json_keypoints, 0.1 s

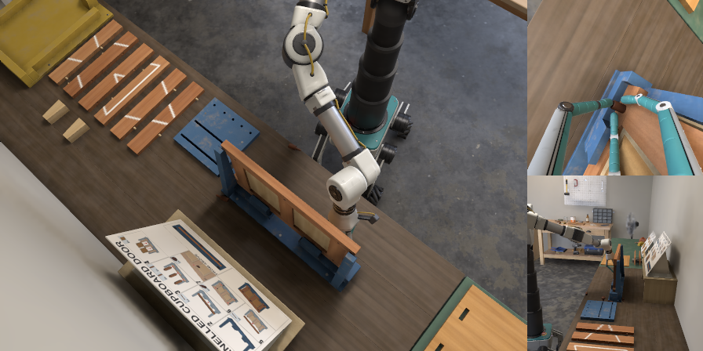R 719 155 879, 30 17 -94, 93 -28 25, 22, tips 0 -12 200, 18 9 202, -18 9 201. Base. Camera 1042 177 2255, -29 -23 -93, -45 89 -8
{"arm": {"points": [683.0, 134.0, 991.1, 699.7, 160.5, 873.4, 738.6, 148.6, 883.7], "thumb": [0.0, -11.8, 199.6], "index": [17.6, 9.0, 201.8], "middle": [-18.5, 8.9, 201.1]}, "base": [0.0, 0.0, 0.000]}

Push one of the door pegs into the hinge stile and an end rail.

{"arm": {"points": [679.5, 134.8, 989.5, 702.9, 159.4, 872.6, 740.2, 148.0, 884.8], "thumb": [0.0, -10.9, 199.1], "index": [17.3, 8.9, 201.0], "middle": [-17.2, 11.9, 200.1]}}
